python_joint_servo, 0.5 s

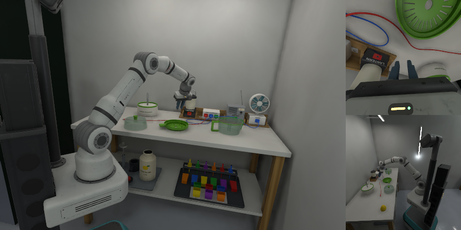R joints -18 40 71 26 59 -76, 694 289 103, 8 42 -90, -99 15 -2, 21. Torso joints 331. Base. Camera -101 -765 452, 55 78 -30, 83 -56 6
arm.servo_j([-0.307, 0.700, 1.239, 0.454, 1.027, -1.319])
arm.gripper.move(0.021)
torso.move(0.331)
base.move(0.000, 0.000, 0.000)

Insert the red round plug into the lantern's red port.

arm.servo_j([-0.484, 0.595, 1.422, 0.480, 1.140, -1.685])
